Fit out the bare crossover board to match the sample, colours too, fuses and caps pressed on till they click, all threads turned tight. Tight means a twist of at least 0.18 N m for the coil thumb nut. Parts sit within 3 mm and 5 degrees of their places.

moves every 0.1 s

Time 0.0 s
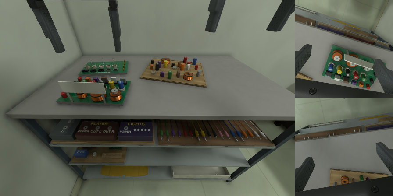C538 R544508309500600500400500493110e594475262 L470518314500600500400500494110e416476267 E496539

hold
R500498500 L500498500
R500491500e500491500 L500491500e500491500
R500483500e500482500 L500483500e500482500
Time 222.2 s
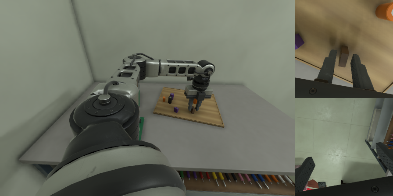C533 R590511204500600500470500595110e556477143 L561595365500600500600500499027e489535355 E572533

hold
hold
hold
L500493500
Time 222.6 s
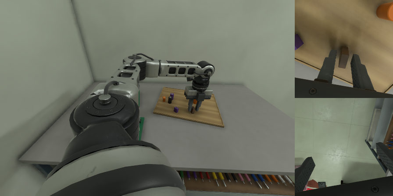C533 R590511204500600500470500595110e556477143 L561595365500600500600500498027e489536355 E572533

L499484500500499500500
L499476499
L499472498500498500500
L496478495500494501500
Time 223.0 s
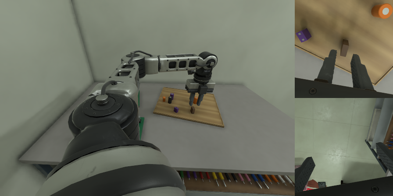C533 R590511204500600500470500595110e556477143 L560585364500600500600500502027e489534355 E572533

L494489492500491501500
L494500492500492500500
L495506494500494500500
L497508497
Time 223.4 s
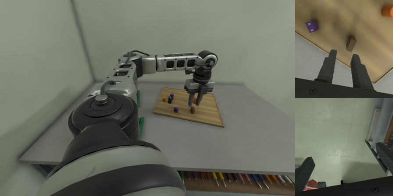C533 R590511204500600500470500595110e556477143 L558585361500600500599500512027e486534355 E572533

L499507499500499500500
L500504500
hold
hold
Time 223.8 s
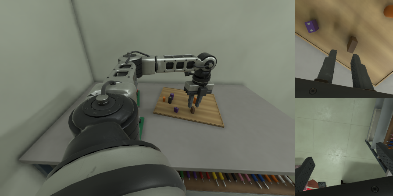C533 R590511204500600500470500595110e556477143 L558586361500600500599500513027e486534355 E572533

L503500504500503500500
L506501507500507500500
L507506509500509500500
L507512508500508500500
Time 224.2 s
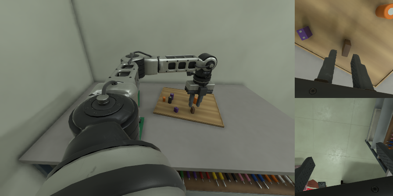C533 R590511204500600500470500595110e556477144 L560588364500600500600500503027e488534355 E572533

L504518505500505500500
L501520502
L500514500
L500508500
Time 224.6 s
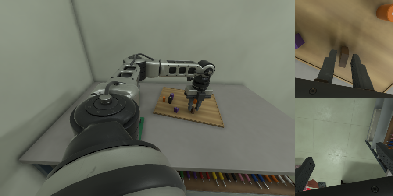C533 R590511204500600500470500595110e556477143 L561595365500600500600500500027e489536355 E572533

hold
hold
hold
L500492500
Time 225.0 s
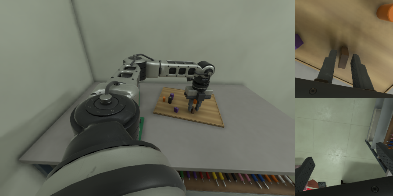C533 R590511204500600500470500595110e556477143 L561595365500600500600500500027e489536355 E572533

L500483500
Re500501500 L500475499500502500500e499491500
L499472499500506500500
L498479498500518500500
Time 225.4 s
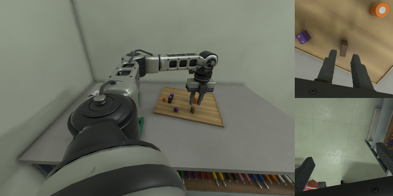C533 R590510204500600500470500595110e556477144 L561584365500600500600500492027e489533355 E572533

L496489496500531501500
L495496494500541501500
L495498494500547500500
L495500494499550500500
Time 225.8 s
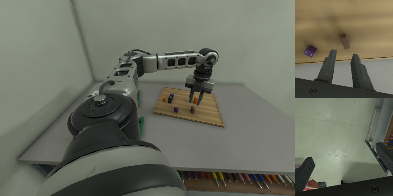C533 R590510204500600500470500595110e556477144 L559582363500600500575500434027e487533355 E572533

L495501493499550500500
L495505494500546500500
L496508495500540500500
L497508497500527500500
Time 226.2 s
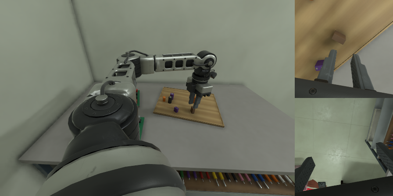C533 R590510204500600500470500595110e556477144 L557585360500600500521500402027e485534355 E572533

L498507498500514500500
L499504499500505500500
hold
hold
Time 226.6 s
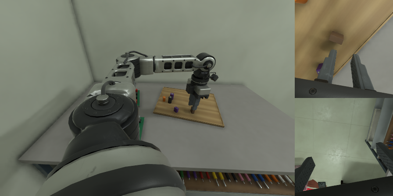C533 R590510204500600500470500595110e556477144 L556586360500600500513500401027e484534355 E572533

L501496500500497500500
L501492501500492500500
L502491503500480500500
Re500500500 L504493505500468500500e505495500
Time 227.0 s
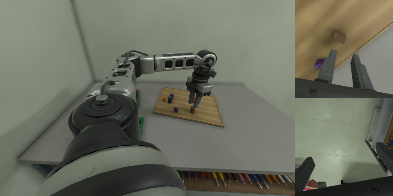C533 R590510204500600500470500595110e556477144 L557583361500600500534500406027e485534355 E572533

L505496506500459500500
L505499506500454500500
L505501506500452500500
L505501506500452500500
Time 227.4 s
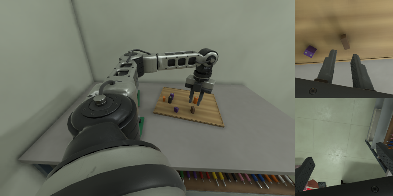C533 R590510204500600500470500595110e556477144 L559583363500600500586500450027e487533355 E572533

L505504506500456500500
L504508505500462500500
L503508503500475500500
L501506502500487500500
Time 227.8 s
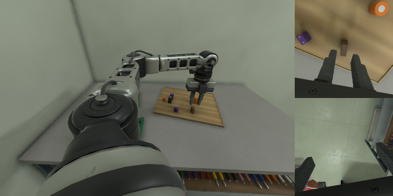C533 R590510204500600500470500595110e556477144 L561585365500600500600500495027e489534355 E572533

L500504501500495500500
hold
L500500500
hold
L500501500
L500506499
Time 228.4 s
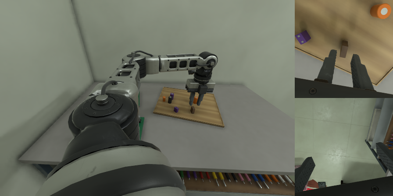C533 R590510204500600500470500595110e556477144 L561586365500600500600500497027e489534355 E572533

L500512499500499500500
L500517500
L500519500501499500500
L500514500
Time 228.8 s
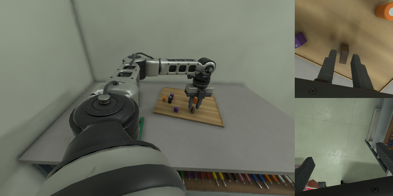C533 R590510204500600500470500595110e556477144 L561593365500600500600500499027e489535355 E572533

L500508500500500500500
hold
hold
hold
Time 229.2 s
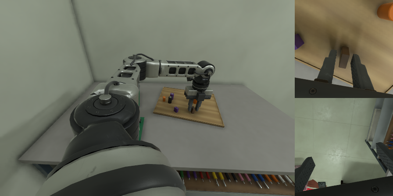C533 R590510204500600500470500595110e556477144 L561595365500600500600500499027e489536355 E572533

L500500500500500500473
L500500500
hold
hold
L500495500
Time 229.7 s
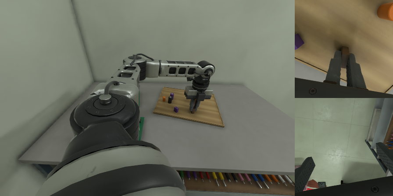C533 R590510204500600500470500595110e556477144 L561595365500600500600500499011e489536355 E572533

L500486500
L498476500500501500500e497492501
L494467501500502500500e494490499
L481468503500507500500
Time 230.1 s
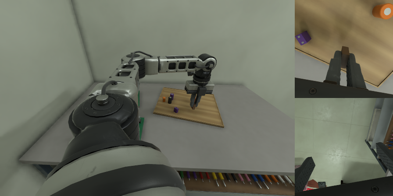C533 R590511204500600500470500595110e556477143 L560586365500600500600500497011e488534355 E572533

L463478506500515500500
L448489509500521500500
L439496511499524501500
L435500511499526501500
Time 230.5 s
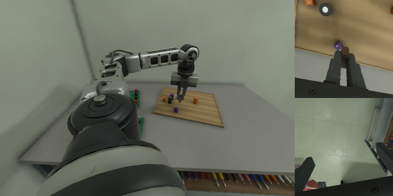C533 R590511204500600500470500595110e556477143 L543580368500600501596500474011e469533353 E572533

L434501511500527501500e445507481
Re499502502 L434500512500527501500e448510477
L434500512500527501500e454510474
L434500511500527500500
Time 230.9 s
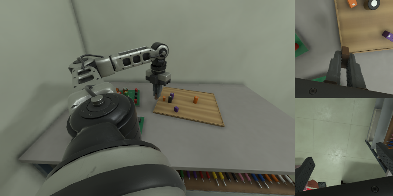C533 R589510204500600500470500595110e556477144 L510579374500600500575500434011e446536343 E572533

L434501511500527500500
L434500512500527501500e465495469
L434499512500527501500
L435499511500527501500
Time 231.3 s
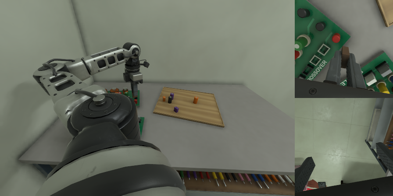C533 R590510204500600500470500595110e556477144 L485579379500600500548500412011e430536330 E572533

L435500511500527501500
L442503510500524501500e486501480
L454506508500519500500e491505486
L471509505500513500500
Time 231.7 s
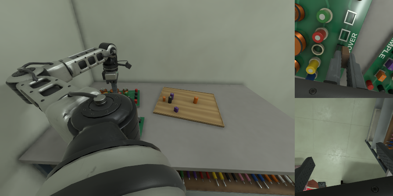C533 R590510204500600500470500595110e556477144 L456581384500600500510500400011e423536320 E572533

L487509503500506501500
L496507501500502501500
hold
hold
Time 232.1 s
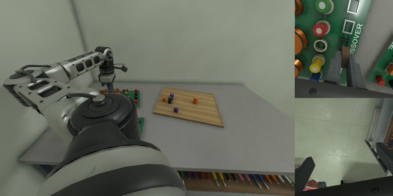C533 R590511204500600500470500595110e556477143 L453584385500600500504500400011e422537319 E572533

hold
L500504500
L500509500
L500515500
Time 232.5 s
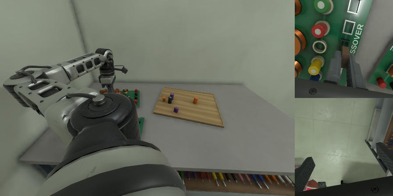C533 R590511204500600500470500595110e556477143 L453586385500600500504500400011e422537319 E572533

L500520500
L500519500
L500514500
L500508500
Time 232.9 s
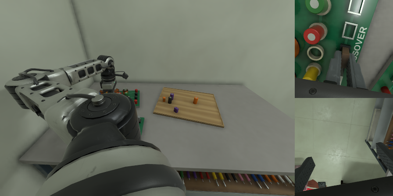C533 R590511204500600500470500595110e556477143 L452594385500600500504500400011e422539319 E572533

L500504501
hold
L500501500
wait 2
L500501500500500500513
hold
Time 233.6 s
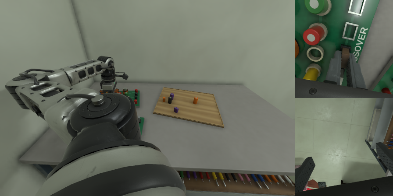C533 R590511204500600500470500595110e556477143 L452594385500600500504500400019e422539319 E572533

hold
hold
L500496500e500502500
L500488500
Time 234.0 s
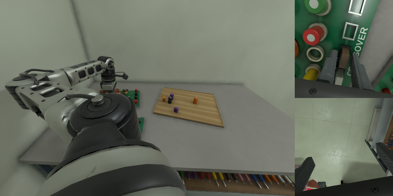C533 R590511204500600500470500595110e556477143 L452594385500600500504500400024e422539319 E572533

L501480500
L501474499
L509478498500503500504
L520487496500507500500e503499505
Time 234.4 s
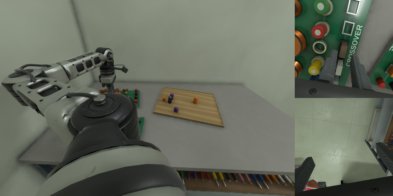C533 R590510204500600500470500595110e556477144 L454584384500600500502500400028e422536320 E572533

L535495494500511500500e507501511
L550498491500516500500e510501515
L559500489500519500500e515500521
L561501488500520500500e520501525
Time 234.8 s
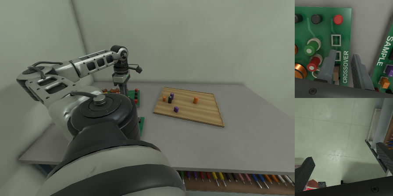C533 R590510204500600500470500595110e556477144 L474582380500600500480500402028e427536326 E572533

L561500488500520500500e523498527
L562500488500520500500e528497529
L562501488499520500500e531499529
L562500488499520499500e536498529
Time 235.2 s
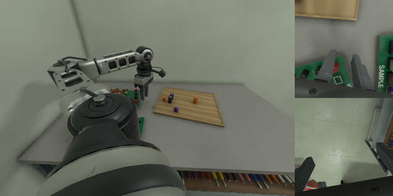C533 R590510204500600500470500595110e556477144 L501583375499600500451500413028e439535339 E572533

L561500488500520499500e540497528
L561500488500520500500
L559502489500518500500
L553506490500517499500
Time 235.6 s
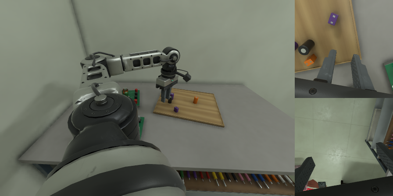C533 R590510204500600500470500595110e556477144 L527583369499600500428499431028e458534350 E572533

L540508492500513499500
L523508495500508500500
L510506498
L504502500500501499500
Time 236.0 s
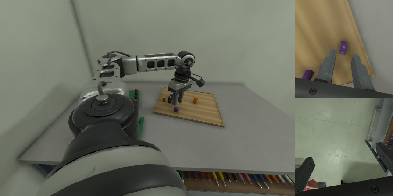C533 R590510204500600500470500595110e556477144 L539586367499600500419499441028e469534353 E572533

L501500500
hold
hold
L499506500
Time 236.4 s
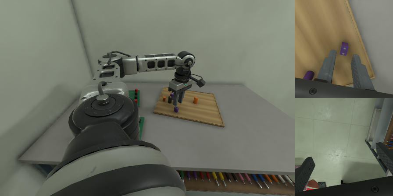C533 R590510204500600500470500595110e556477144 L540586367500600500419500441028e469534353 E572533

L499513500
L499519501
L500520501
L500515500
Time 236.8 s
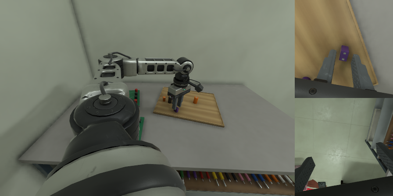C533 R590510204500600500470500595110e556477144 L539593367500600500419500441028e469534353 E572533

L500508500
L500503500
L500501500
hold
hold
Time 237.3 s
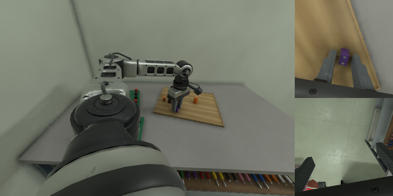C533 R590510204500600500470500595110e556477144 L539595367500600500419500441028e469535353 E572533

L500500500500500500472
hold
hold
hold
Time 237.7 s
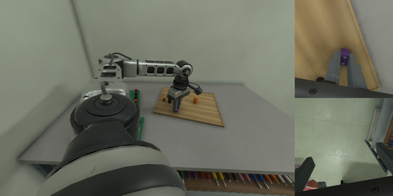C533 R590510204500600500470500595110e556477144 L539595367500600500419500441013e469535353 E572533

L500495500
L500487500
L498477500
L494467501500498500500
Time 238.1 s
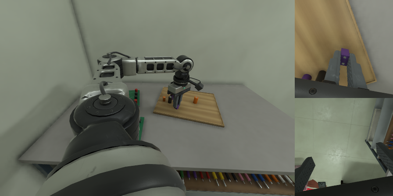C533 R590510204500600500470500595110e556477144 L539588367500600500419500441013e468534353 E572533

L483467504500493500500
L466478508500487501500
Re500500499 L450489511500482500500e460503485
L441496513500478500500
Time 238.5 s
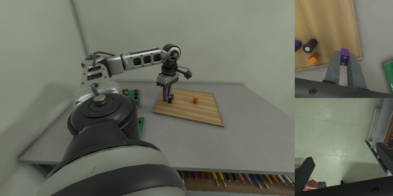C533 R590510204500600500470500595110e556477144 L522580371501600500434501425013e457534349 E572533

L437500514500477500500
L436500514500476501500
L436500514500476501500e462505471
L436500515500476500500e468507472
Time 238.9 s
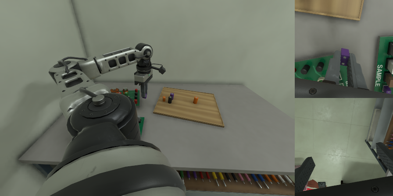C533 R590510204500600500470500595110e556477144 L494580378500600500465500406013e438536337 E572533

L436500515500477500500
L436500514500477501500e475491474
L444502512500479501500e481489478
L456506510500484500500
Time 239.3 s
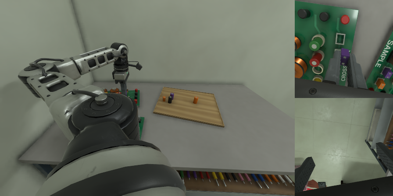C533 R590510204500600500470500595110e556477144 L468580384500600500498500400013e427534326 E572533

L472509507500490500500
L487509503500495501500
L497506501
hold
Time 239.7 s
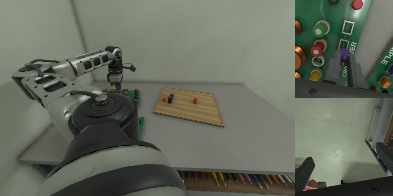C533 R590510204500600500470500595110e556477144 L463584385499600500504500400013e425534324 E572533

hold
hold
L501503500
L501507500
L500513500
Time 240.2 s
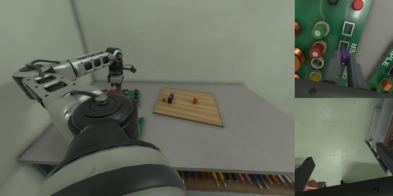C533 R590510204500600500470500595110e556477144 L463586385499600500504500400013e425534324 E572533

L500518500
L500520501
L500519501e499508498
L500514500
